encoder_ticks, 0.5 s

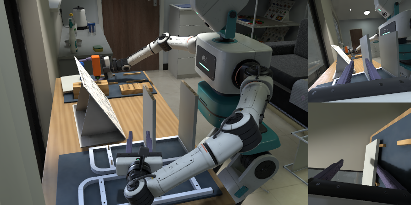R joints 76 69 -116 51 72 32 -56, 651 -664 85, 99 -7 -14, -14 1 -99, 128. L joints 84 56 -115 57 11 101 63, 462 260 168, -17 -99 4, -99 17 0, 45. Torso joints 254. Base. Camera 588 1061 675, -19 -88 -43, -98 21 0
2910,2834,724,2623,2866,2407,1415,128,3002,2685,744,2698,2172,3195,2767,45,254,0,0,2048

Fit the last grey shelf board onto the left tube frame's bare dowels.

2891,2764,718,2516,2848,2425,1482,128,3002,2684,744,2697,2173,3195,2767,45,254,0,0,2048
